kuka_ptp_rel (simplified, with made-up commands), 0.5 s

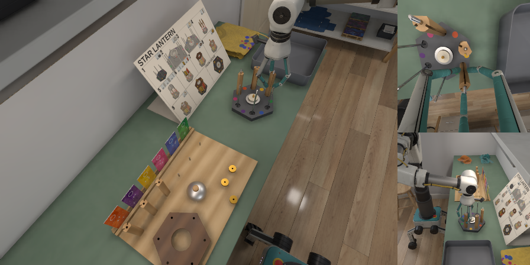R joints 71 86 -82 87 -93 80 -50, 416 -559 85, -5 -4 -100, -62 -79 6, 16, tips 0 -14 199, 12 8 199, -13 7 199. Torso joints 369. Base. Camera 312 67 706, 33 -41 -85, -86 -51 -8

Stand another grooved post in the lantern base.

PTP_REL {A1 -0.42, A2 0.06, A3 -0.15, A4 0.03, A5 0.00, A6 -0.57, A7 -0.01}
GRIP(1.3)
SET_thumb({thumb_x 0.0, thumb_y -0.6, thumb_z 1.0})
SET_middle({middle_x -1.1, middle_y -0.6, middle_z -0.8})
